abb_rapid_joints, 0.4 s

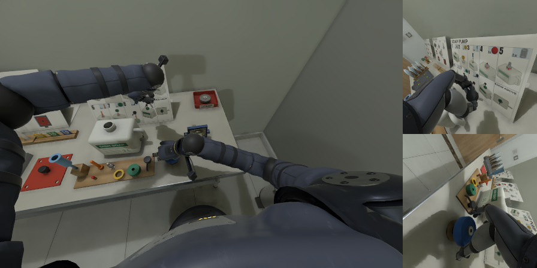R joints 25 19 -56 118 25 -70 -26, 421 41 855, 43 -5 -90, 10 99 0, 96, tips 15 -9 124, 24 102 125, 6 102 125, -10 40 66, -21 39 60. L joints 97 15 -106 83 57 -91 129, 649 86 1002, 23 -5 -97, -58 -81 -10, 24, tips 15 -27 124, 24 -66 125, 6 -66 125, -10 -43 56, -22 -41 51. Torso joints 715. Base. Head -16 55. Camera 120 -20 1416, 55 -16 -82, -27 -96 0
T_ROB_R: MoveAbsJ [25.3,19.5,-56.1,117.8,25.3,-70.1,-26.1], vmax, fine, tool0;
T_ROB_R: g_MoveTo 96.0;
T_ROB_R: Set_thumb [14.8,-8.8,124.0];
T_ROB_R: Set_index [23.7,102.4,125.3];
T_ROB_R: Set_middle [6.3,102.4,125.3];
T_ROB_R: Set_ring [-9.7,40.1,65.9];
T_ROB_R: Set_little [-21.4,38.7,59.5];
T_ROB_L: MoveAbsJ [96.9,14.8,-106.5,83.3,56.6,-90.9,129.3], vmax, fine, tool0;
T_ROB_L: g_MoveTo 23.7;
T_ROB_L: Set_thumb [15.2,-27.2,123.6];
T_ROB_L: Set_index [23.8,-66.1,125.4];
T_ROB_L: Set_middle [6.3,-65.8,125.3];
T_ROB_L: Set_ring [-9.7,-42.9,56.1];
T_ROB_L: Set_little [-21.7,-41.4,51.0];
Set_torso [715.2];
Set_base [0.0,0.0,0.0];
Set_head [-15.8,55.1];

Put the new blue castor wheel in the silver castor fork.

T_ROB_R: g_MoveTo 82.9;
T_ROB_R: Set_thumb [15.0,-0.7,124.4];
T_ROB_R: Set_index [23.6,94.9,125.5];
T_ROB_R: Set_middle [6.3,95.2,125.3];
T_ROB_R: Set_ring [-9.8,40.1,65.6];
T_ROB_R: Set_little [-21.2,38.7,59.6];
T_ROB_L: g_MoveTo 8.7;
T_ROB_L: Set_thumb [18.2,-43.2,119.6];
T_ROB_L: Set_index [22.5,-55.6,122.5];
T_ROB_L: Set_middle [5.2,-58.8,123.3];
T_ROB_L: Set_ring [-9.9,-43.1,56.1];
T_ROB_L: Set_little [-21.0,-40.6,51.7];
Set_base [0.1,0.0,0.0];
